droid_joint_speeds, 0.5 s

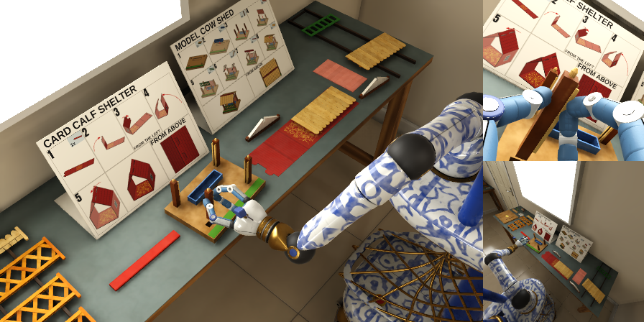R joints -90 67 -21 80 88 -66 59, 432 550 138, 99 12 0, 12 -99 -1, 11, tips 0 -20 146, 6 9 141, -5 9 142. Torso joints 513. Base. Camera -177 1115 1207, 45 -49 -75, -74 -67 0

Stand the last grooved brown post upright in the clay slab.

[0.01, 0.01, 0.00, -0.02, 0.00, 0.00, 0.00, 1.00, 0.000, 0.000, 0.000, 0.000, 0.000, 0.000, 0.000, 0.000, 0.000, 0.000, 0.000, 0.000, 0.000]
